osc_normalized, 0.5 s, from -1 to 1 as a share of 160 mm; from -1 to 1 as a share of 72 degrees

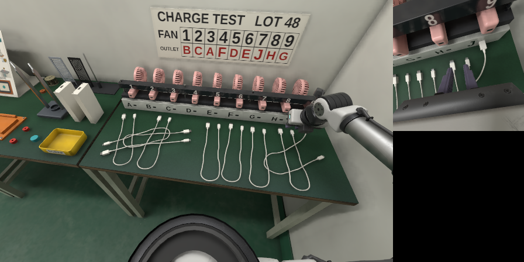R 695 -393 847, 50 -10 -86, -20 -98 0, 25. Base. Camera 248 -3 1342, 66 -2 -75, -4 -100 0

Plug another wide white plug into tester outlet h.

[-0.012, 0.122, -0.056, -0.001, 0.003, -0.006, 0.55, 0.000, 0.000, 0.000]
